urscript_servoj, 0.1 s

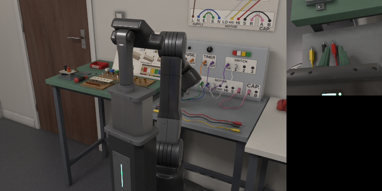R joints -23 15 97 49 61 -93, 399 255 40, -3 70 -71, 100 5 0, 21. Torso joints 217. Base. Camera -795 -580 671, 71 59 -38, 63 -78 -2
servoj([-0.3945, 0.2572, 1.6969, 0.8598, 1.0627, -1.6220])
rq_move(206)
set_torso([0.217])
set_base([0.000, 0.000, 0.0000])

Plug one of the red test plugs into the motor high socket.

servoj([-0.4078, 0.3091, 1.6830, 0.8707, 1.0840, -1.6987])
